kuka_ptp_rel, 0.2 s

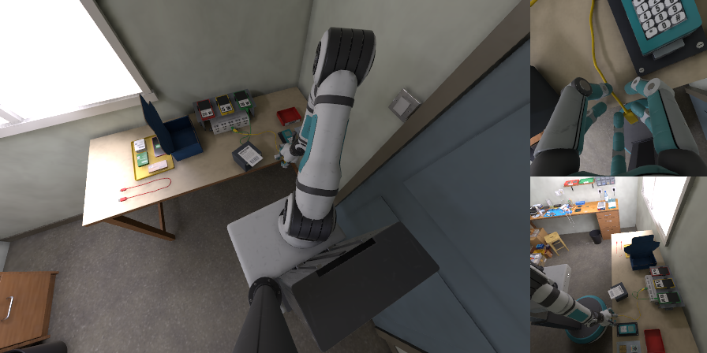R joints 36 38 133 114 21 27, 450 -180 863, 42 9 -90, -90 -6 -42, 42, tips 0 -29 147, 28 -10 147, 17 23 147, -17 23 147, -27 -9 146. Torso joints 766. Base. Camera -1 157 1692, 42 -21 -89, -44 -90 0

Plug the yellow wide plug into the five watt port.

SET_index({index_x -0.6, index_y 1.1, index_z -0.4})
